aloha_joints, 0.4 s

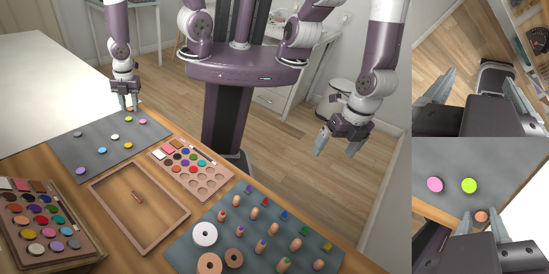R joints 66 17 43 115 -1 6 -66, 164 -426 766, -1 1 -100, -1 -100 -1, 35. L joints 8 27 23 102 0 28 -8, 429 237 825, 0 0 -100, 0 -100 0, 94. Torso joints 632. Base. Camera 901 -189 1265, -76 7 -65, 2 100 8
[0.131, 0.467, 0.405, 1.785, 0.000, 0.486, -0.131, 1.00, 1.159, 0.294, 0.753, 2.002, -0.009, 0.103, -1.144, 0.38, 0.632, 0.000, 0.000, 0.000]

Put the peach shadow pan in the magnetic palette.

[0.131, 0.467, 0.405, 1.785, 0.000, 0.486, -0.131, 1.00, 1.154, 0.286, 0.755, 2.007, -0.041, 0.096, -1.108, 0.00, 0.632, 0.000, 0.000, 0.000]
